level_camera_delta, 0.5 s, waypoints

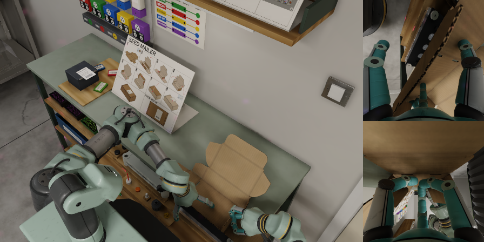R 183 1079 559, -53 69 49, -84 -36 -40, 7, tips 0 -21 141, 5 -4 137, -6 -1 139. L 38 1104 637, 23 95 23, -28 -16 95, 142, tips 0 82 147, 71 -41 147, -69 -41 147. Base. Camera 1106, 0 72 69, 100 0 0

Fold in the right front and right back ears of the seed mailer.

R473507525500500500515t500513495i476493483m527489480 L497508498498500503490t500494502i500500500m508502503 B500500500
